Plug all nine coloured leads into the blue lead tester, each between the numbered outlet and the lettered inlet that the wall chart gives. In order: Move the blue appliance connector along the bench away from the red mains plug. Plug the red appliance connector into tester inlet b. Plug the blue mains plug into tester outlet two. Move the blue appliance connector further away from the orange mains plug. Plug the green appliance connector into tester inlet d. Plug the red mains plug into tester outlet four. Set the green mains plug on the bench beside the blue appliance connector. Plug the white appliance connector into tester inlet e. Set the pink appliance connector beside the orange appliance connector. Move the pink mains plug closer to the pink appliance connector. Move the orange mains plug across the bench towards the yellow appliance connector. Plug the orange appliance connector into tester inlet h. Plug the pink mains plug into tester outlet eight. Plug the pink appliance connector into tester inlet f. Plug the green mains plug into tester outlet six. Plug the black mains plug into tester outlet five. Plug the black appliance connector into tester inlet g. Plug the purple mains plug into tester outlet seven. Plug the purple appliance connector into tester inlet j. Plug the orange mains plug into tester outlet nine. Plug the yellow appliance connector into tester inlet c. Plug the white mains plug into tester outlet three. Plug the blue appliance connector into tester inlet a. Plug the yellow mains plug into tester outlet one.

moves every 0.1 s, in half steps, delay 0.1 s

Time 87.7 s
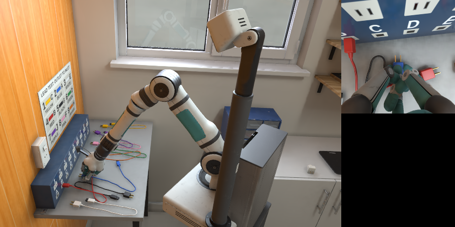C529 R408735506446584506574544551017t500524609i478509582m513511645r504492629l485493645e502603484

hold
hold
R507488498
R510476497
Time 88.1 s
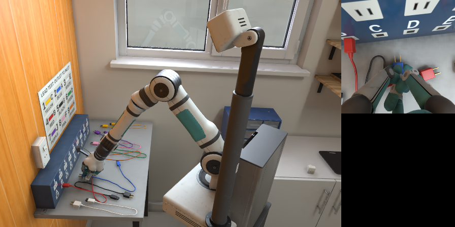C529 R408735506446584506574544551017t500524608i478509582m514511645r504493629l485493645e502603484

R514452497499502502500
R516428493499502504500
R515414484498502506500
R508412473496502505500
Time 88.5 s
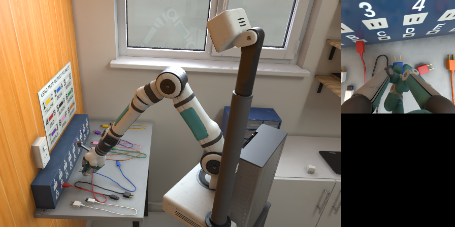C529 R410725505445583506574546550017t500524609i478509582m514511645r504492629l485493645e509597481

R504434452496498500500
R499460431496494494500
R495482419499492491500
R490496421501494492500
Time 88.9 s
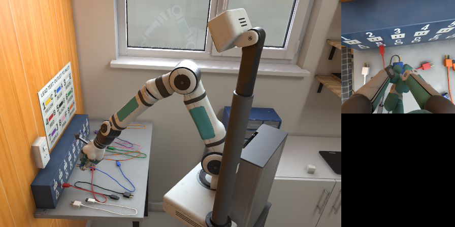C529 R410711495444583503573547550017t500524608i478509582m514511645r504493629l485493645e519591475

R482510448501496492500
R474520479500500494500
R475518497
R485510501
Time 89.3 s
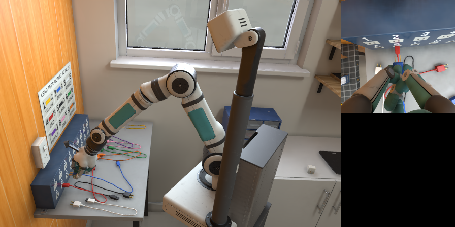C529 R406713483449586502574542552017t500524609i478509582m514511645r504493629l485493645e514593472

R496502500500500500500
hold
hold
R494500500499498502500
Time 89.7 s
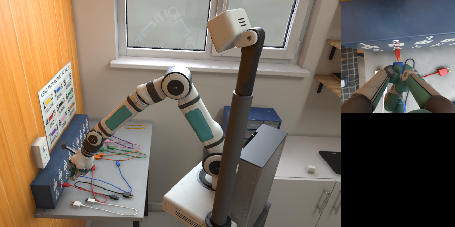C529 R403715483450586502574542552017t500524609i478509582m514511645r504492629l485493645e512594472

R482502502499498504500
R482502502498498506500
R485498501
R489496500
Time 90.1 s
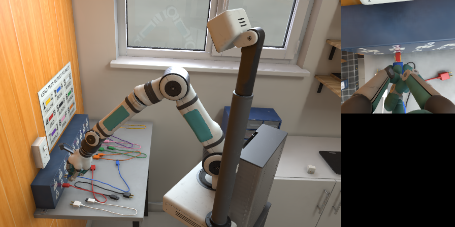C529 R400716483448585501573544553017t500524608i478509582m514511645r504493629l485493645e510595472

R491498501
R491498501
R491496501
R494496500
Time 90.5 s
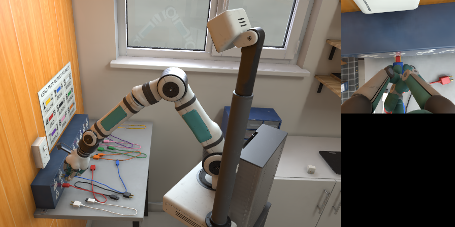C529 R397716483447585501572544553017t500524609i478509582m514511645r504492629l485493645e508597472

R496498500
R497498501
hold
R500498500
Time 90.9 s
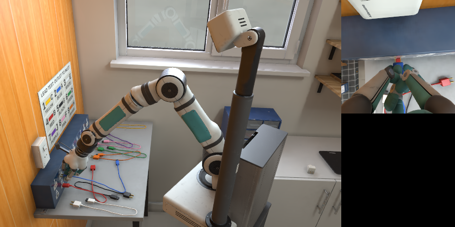C529 R396715483447585500572544553017t500524608i478509582m514511645r504493629l485494645e507597473

hold
hold
R498498499
R496498500
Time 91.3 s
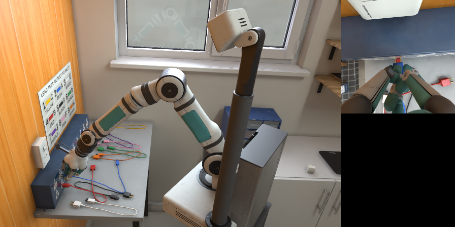C529 R396715483447585501572544553018t500524609i478509582m514512645r504493629l485494645e507597473

R491498501
R489496500
R485496501
R483496500
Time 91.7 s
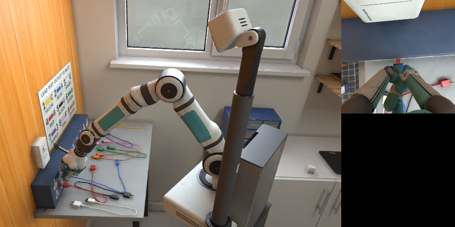C529 R395715483448585500573544553018t500524610i478509581m512514646r504492628l483496645e506598473

hold
hold
hold
Rm499499498l502500497
Rm505507500l490497499
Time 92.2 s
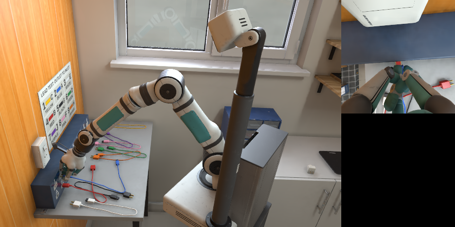C529 R393715483448585500573544553018t500524608i478509582m512515646r504492629l483498645e505598473

Rm507509500l490496499
Rm507509500l490496499
R504498501m501502500l497497501
Rm497497501l502498503
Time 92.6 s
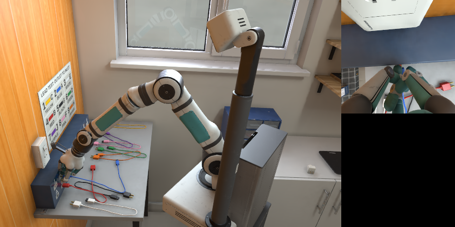C529 R392715483448585500572544553025t500524609i478509581m518523646r504492629l473495643e505599473

Rl504499503
Rl504499502
Rm498498500
hold
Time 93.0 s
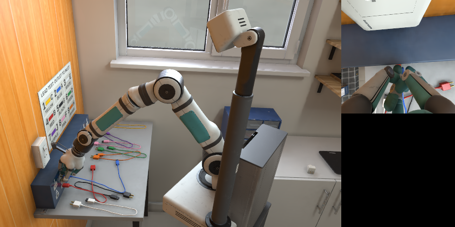C529 R392715483447585500572544553023t500524608i478509581m516521647r504492629l475493646e505599473

hold
R513498501501496503500
R523500502503494503500
R527500502504494501500
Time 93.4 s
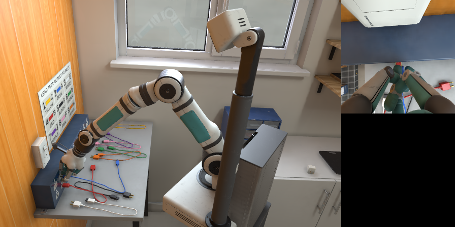C529 R394716483447585500571545554022t500524609i478509581m514520647r504492629l476493647e505598473

R527502502502494501500
R527504502501494503500
R525506501503494503500
R516502502
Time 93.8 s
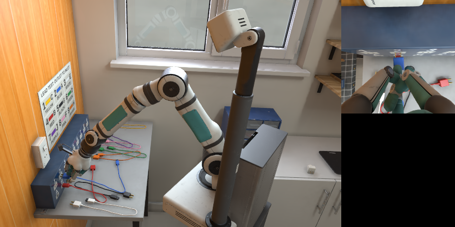C529 R399716483445584499568545558022t500524609i478509581m514520647r504492628l476493647e508596473

hold
hold
hold
R508498501501500498500
R512498502499502497500
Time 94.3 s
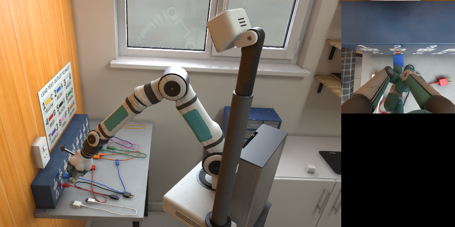C529 R400717483445584500567544559022t500524609i478509581m514520647r504492629l476493647e509596473

R510498502
R506500500500500500500
R502498501
hold
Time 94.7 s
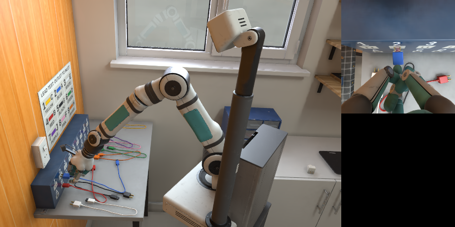C529 R402717483446584500568544559022t500523610i478509581m514520647r504492628l476493647e510595473

Rm494492500l510503500
Rm489485493l516505495
Rm487482488l521507488
Rm488483487l520507487
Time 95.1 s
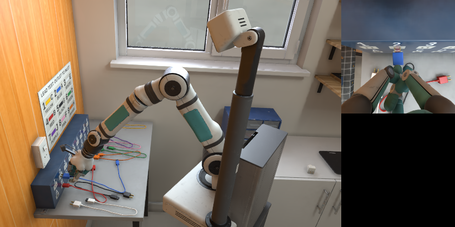C529 R401717484446584500568544559016t500524609i478509581m509513646r504492629l484495646e510595473

Rm489484485l519506485
Rm488485485l518506485
Rm488486484l518506484
hold
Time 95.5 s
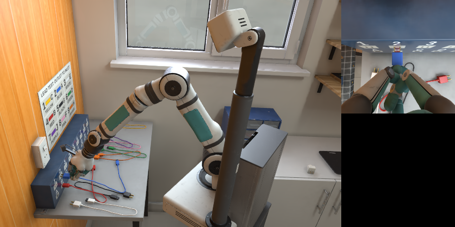C529 R402717484446584500568544559009t500524608i478509582m504504639r504492628l494497640e510595473

hold
hold
Rl517507485
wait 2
R494496500
R488496498
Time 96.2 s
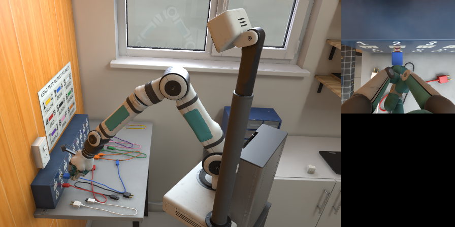C529 R402717484446584500568544559009t500524607i478509582m504503638r504492628l494497640e510595473

R486494499
R481494499
R479494498
R478492500
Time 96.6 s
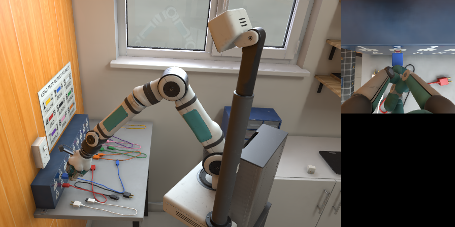C529 R399717483447585500568543559010t500524609i478509581m502505638r504492628l493499640e508596473

R477492500m491487488
R474492501m492486488
R470494501
R468494500
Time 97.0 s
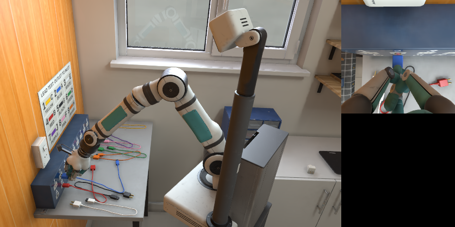C529 R398717483447585499569543559012t500524608i478509582m499510639r504493629l490504640e507597473

R463494501
R461494500m497488494
R459494501
R457496500m499485493l521496487
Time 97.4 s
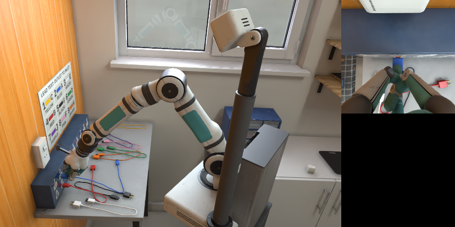C529 R396716483448586499569542559016t500524609i478509582m496515639r504492629l487510640e506598473

R459496501
R468496500
R487498501m502488497
R506500500
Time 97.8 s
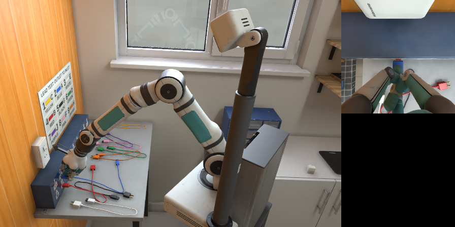C529 R395716483449586499569542559019t500524608i478509582m492519638r504493629l485512640e505599473

R523502500l514497493
R533500502l512499493
R527498502
hold
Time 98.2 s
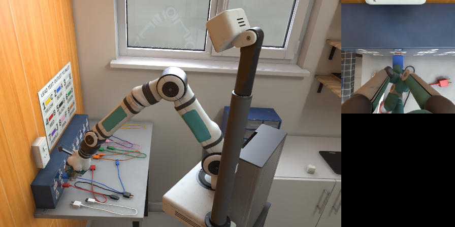C529 R399717483446584500568543559012t500524608i478509582m500509638r504492629l491502640e508596473

hold
R508498501l510502493
R508500501l511501492
Rm499494501l499499500
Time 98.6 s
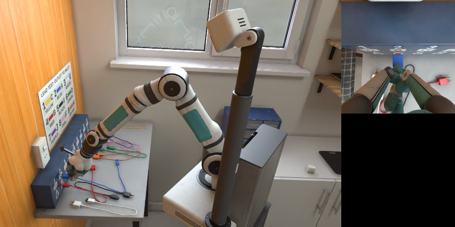C529 R400717483446584500568544559012t500524608i478509582m500509638r504492629l491502640e509596473

Rm514511509l489498500
hold
Rm516510506l489498500
Rm515510503l488496500
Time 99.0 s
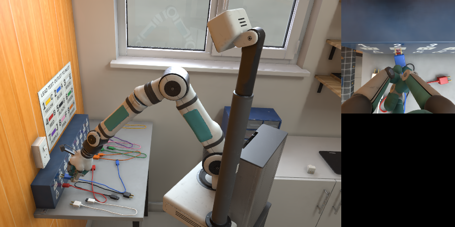C529 R401717483446584500568544559019t500524608i478509582m512517646r504493629l483500640e510596473

Rm505505501l492495503
Rm498501499l497495504
Rm494498499l502497504
Rm496497499l502498503
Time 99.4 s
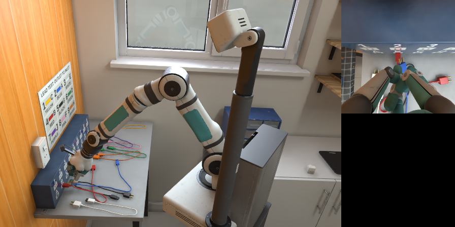C529 R401717483446584500568544559025t500524608i478509582m518522647r504493629l474494644e509596473

Rl502499502
Rm499499500
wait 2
R502496501
R502494501
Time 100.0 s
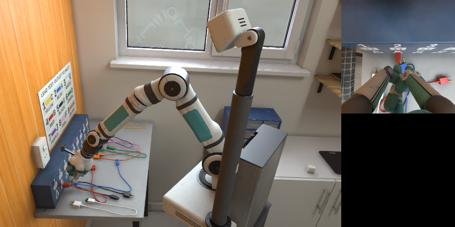C529 R401717483446584500568544559022t500523610i478509581m515520647r504492628l476493646e509596473

R502496501
R502500501501500503500
hold
R502498501
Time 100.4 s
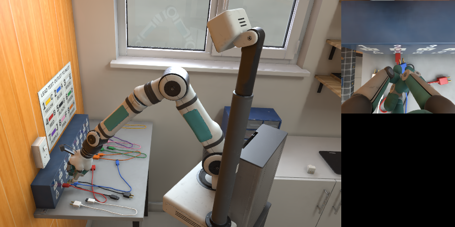C529 R400717483445584500568544559022t500524608i478509581m515520647r504492629l476493646e509596473

R502498501
hold
hold
R505500504497498501500
R505502508495498502500
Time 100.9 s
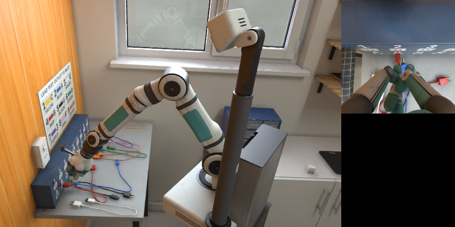C529 R400717483445584500567544559022t500524610i478509581m515520647r504492628l476493646e509596473

R507502509495496502500
R507502509494496504500
R507502509493494506500
R505502508491492507500
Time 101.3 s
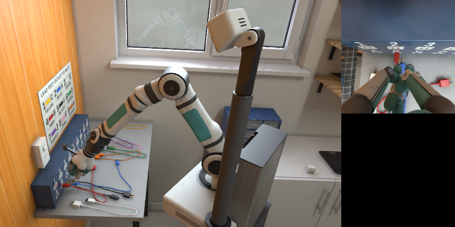C529 R401718485443582495565548559022t500524608i478509581m515520647r504492629l476493646e509596475

R505502510485490511500
R506504513480488514500
R506504517475484516500
R507506520469482518500
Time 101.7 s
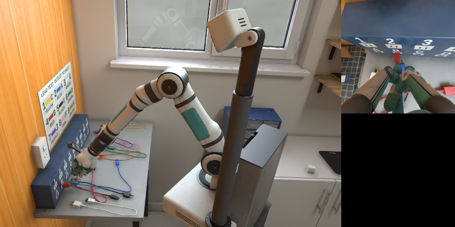C529 R402719487438576480555561557022t500524610i478509581m515520647r504492628l476493646e508597479

R508508523467480519500
R508512523466480517500
R507520516474484511500
R507530505484490507500
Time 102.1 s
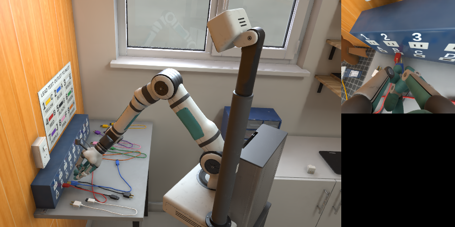C529 R403722491434559454539579547022t500524608i478509582m515520647r504492629l476493646e503604491

R502530494
R498524489
R498516489
R500512494
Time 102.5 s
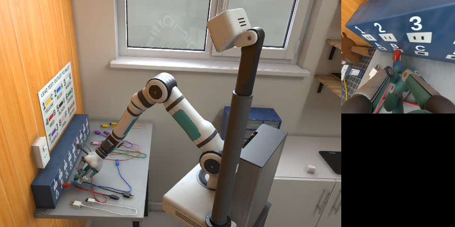C529 R402728489434556450536582544022t500524609i478509581m515520647r504492629l476493646e498610495

hold
R503500499
hold
hold
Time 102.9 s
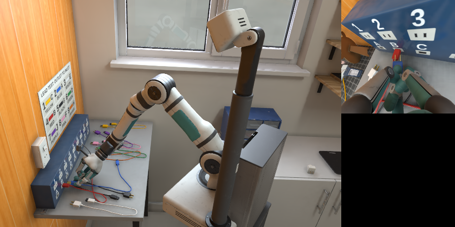C529 R402729489434556450536582544022t500524608i478509582m515520647r504492629l476493646e497611495

Rm495494500l508502501
Rm490487496l514504497
Rm487482488l520506489
Rm487483487l521507487
Rm486485488
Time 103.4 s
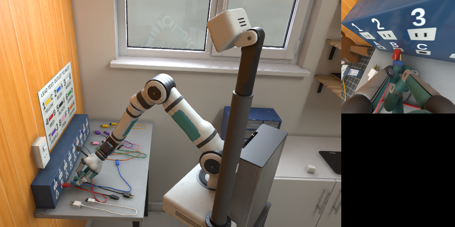C529 R402729489434556450536582544017t500524609i478509581m512513646r504492629l483493646e497611495

Rl518511489
Rm484488489l517511489
hold
hold
